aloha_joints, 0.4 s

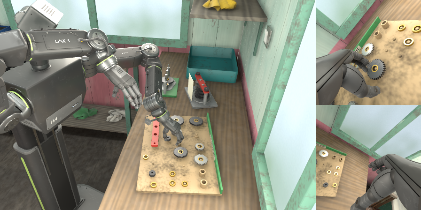R joints 153 17 -113 109 110 -69 83, 425 8 416, 0 0 -100, 100 0 0, 81, tips 13 -10 103, 18 89 104, 3 90 105, -11 90 102, -24 88 86. L joints 87 59 -108 120 41 -64 82, 497 226 81, -3 0 -100, -99 -10 3, 42, tips 12 -12 105, 20 -66 105, 5 -67 105, -8 -34 56, -18 -33 50. Torso joints 751. Base. Camera 836 -567 883, -38 73 -57, 89 46 0
[1.516, 1.037, -1.884, 2.096, 0.710, -1.119, 1.436, 0.52, 0.012, -0.012, 0.105, 0.020, -0.066, 0.105, 0.005, -0.067, 0.105, -0.008, -0.034, 0.056, -0.018, -0.033, 0.050, 2.663, 0.302, -1.974, 1.901, 1.912, -1.208, 1.447, 1.00, 0.013, -0.010, 0.103, 0.018, 0.089, 0.104, 0.003, 0.090, 0.105, -0.011, 0.090, 0.102, -0.024, 0.088, 0.086, 0.751, 0.000, 0.000, 0.000]

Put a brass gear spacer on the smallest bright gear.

[1.471, 0.691, -1.854, 1.862, 0.710, -1.142, 1.519, 0.51, 0.012, -0.012, 0.105, 0.020, -0.066, 0.105, 0.005, -0.067, 0.105, -0.008, -0.034, 0.055, -0.018, -0.032, 0.050, 2.663, 0.302, -1.973, 1.901, 1.913, -1.208, 1.448, 1.00, 0.013, -0.010, 0.103, 0.018, 0.089, 0.104, 0.003, 0.090, 0.105, -0.011, 0.090, 0.102, -0.024, 0.088, 0.086, 0.751, 0.000, 0.000, 0.000]
